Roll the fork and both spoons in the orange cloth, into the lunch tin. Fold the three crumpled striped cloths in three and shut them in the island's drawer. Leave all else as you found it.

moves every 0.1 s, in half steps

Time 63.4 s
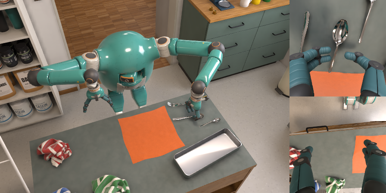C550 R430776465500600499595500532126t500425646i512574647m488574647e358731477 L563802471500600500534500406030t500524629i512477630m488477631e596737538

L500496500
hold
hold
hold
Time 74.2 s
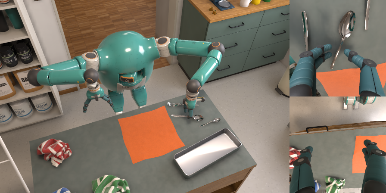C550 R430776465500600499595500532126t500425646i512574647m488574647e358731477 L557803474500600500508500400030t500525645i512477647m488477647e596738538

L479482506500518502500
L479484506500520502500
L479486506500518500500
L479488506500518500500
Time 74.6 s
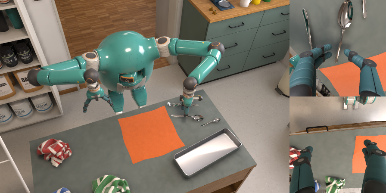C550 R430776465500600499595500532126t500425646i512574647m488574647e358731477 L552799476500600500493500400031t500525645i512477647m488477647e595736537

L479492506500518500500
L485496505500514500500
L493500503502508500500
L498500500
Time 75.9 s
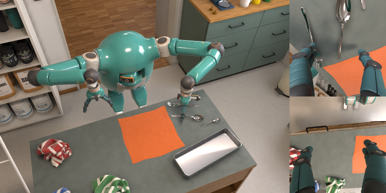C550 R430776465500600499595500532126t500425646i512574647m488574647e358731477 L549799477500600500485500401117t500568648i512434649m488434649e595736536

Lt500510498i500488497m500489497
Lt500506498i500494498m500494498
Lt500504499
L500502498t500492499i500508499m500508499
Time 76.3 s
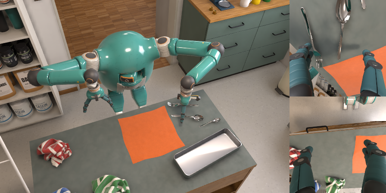C550 R430776465500600499595500532126t500425646i512574647m488574647e358731477 L549799477500600500485500401126t500575646i512427647m488427647e595736536

Lt500488500i500512500m500512500
L498504498i500511500m500511500
L498504498t500491499i500511500m500511500
L498504500t500493500i500511500m500511500
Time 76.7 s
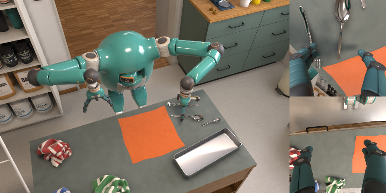C550 R430776465500600499595500532126t500425646i512574647m488574647e358731477 L549799476500600500485500401102t500561646i512442647m488442647e594736535

L498504500t500494500i500511500m500511500
L498506498500502500500t500494500i500511500m500511500
Lt500493499i500512496m500511496
L500504500t500493499i500512492m500511492
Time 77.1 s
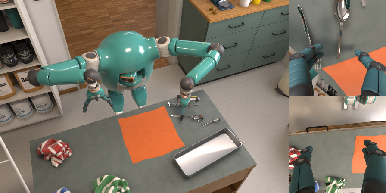C550 R430776465500600499595500532126t500425646i512574647m488574647e358731477 L548800476500600500484500401079t500553646i512457645m488457645e594737535

L498504500t500492500i500513486m500513486
L498504498t500491497i500511487m500512487
L498504498t500491494i500510492m500511492
L498504498t500491490i500510496m500510496
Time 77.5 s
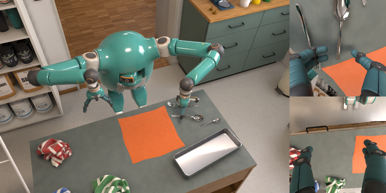C550 R430776465500600499595500532126t500425646i512574647m488574647e358731477 L548801476500600500484500401053t500542641i512471631m488471631e594737534

L498506500t500487487i500510499m500506499
L500506500500502500500t500489490i500505500m500506500
L500504498t500491494i500505500m500505500
L498504498t500494498m500505500
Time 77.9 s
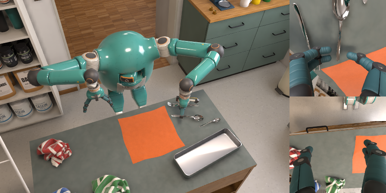C550 R430776465500600499595500532126t500425646i512574647m488574647e358731477 L548802475500600500483500401033t500529630i512479631m488479631e594738534

L498504498t500495500i500503500
L498504498t500495500
L498504498
L498504500t500495498i500502499m500502499e498492500
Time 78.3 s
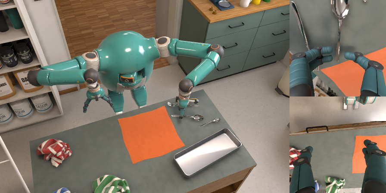C550 R430776465500600499595500532126t500425646i512574647m488574647e358731477 L547803475500600500483500401025t500523630i512481631m488481631e594738533

L498504500t500500499i500501500m500501500e498494498
L498502498t500497499i500503499m500503499
Lt500498501i500499500m500499500
Lt500498501
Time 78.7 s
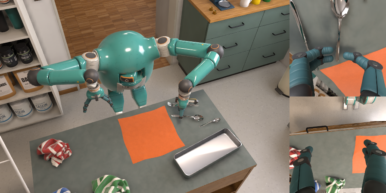C550 R430776465500600499595500532126t500425646i512574647m488574647e358731477 L547804475500600500483500401021t500520629i512482630m488482630e594737533

hold
hold
L500514502
L500530502
L500536502
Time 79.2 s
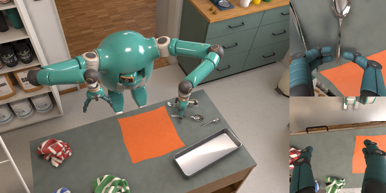C550 R430776465500600499595500532126t500425646i512574647m488574647e358731477 L547807475500600500483500401022t500520629i512481630m488481630e594739533

L500532500
L500520500
hold
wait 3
L500502500
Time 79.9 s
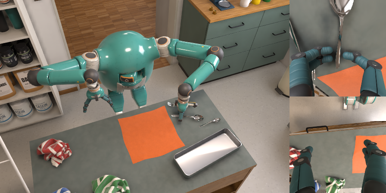C550 R430776465500600499595500532126t500425646i512574647m488574647e358731477 L547811475500600500483500401022t500520629i512481630m488481630e594741532

hold
L500504500
L500504500
hold
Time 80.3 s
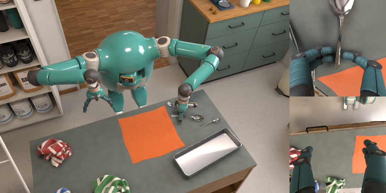C550 R430776465500600499595500532126t500425646i512574647m488574647e358731477 L547812475500600500483500401022t500520629i512481630m488481630e594741532

hold
Lt500496500i500504500m500504500
Lt500495500i500505500m500505500
hold
Lt500497500i500505500m500505500
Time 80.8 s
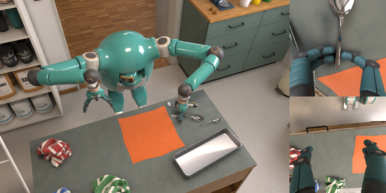C550 R430776465500600499595500532126t500425646i512574647m488574647e358731477 L547812475500600500483500401014t500516629i512485630m488485630e594741532

Lt500497500i500505500m500505500
Lt500497500i500505500m500505500
Lt500497500i500505500m500505500
Lt500499500i500505500m500502500
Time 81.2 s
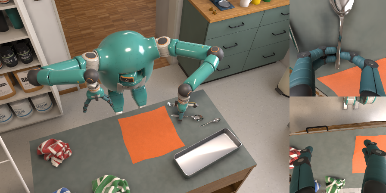C550 R430776465500600499595500532126t500425646i512574647m488574647e358731477 L547812475500600500483500401007t500513630i512490631m488490631e594741532

L500502500t500500499i500500499
L500504500t500498498i500501499m500502499
Lt500496497i500502498m500502498
hold
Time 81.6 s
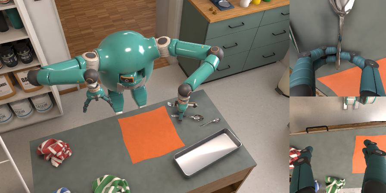C550 R430776465500600499595500532126t500425646i512574647m488574647e358731477 L547812475500600500483500401006t500513629i512490630m488490630e594741532

Li500503499m500503499
Lt500497499
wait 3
L502504500
hold
hold
L500496500t500496499i500503498m500504498
L500488500i500504498
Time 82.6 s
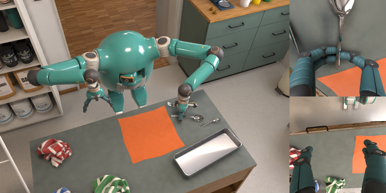C550 R430776465500600499595500532126t500425646i512574647m488574647e358731477 L547812475500600500483500401005t500513629i512491630m488491630e594741532

L500482500
L500480500t500497498i500502499m500502499
L500480500t500497498
L502482500
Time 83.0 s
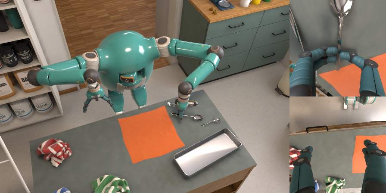C550 R430776465500600499595500532126t500425646i512574647m488574647e358731477 L547808475500600500483500401004t500512629i512492630m488492630e594740533

L502482500
L500482500
L498490498500502500500
hold
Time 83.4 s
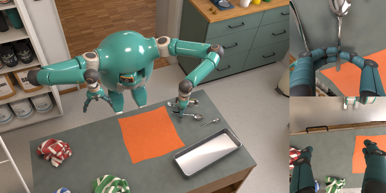C550 R430776465500600499595500532126t500425646i512574647m488574647e358731477 L547805475500600500483500401003t500512629i512492630m488492629e594738533

L500500500
hold
L498496500500498500500
L488484492500494500500
L479474484500492500500
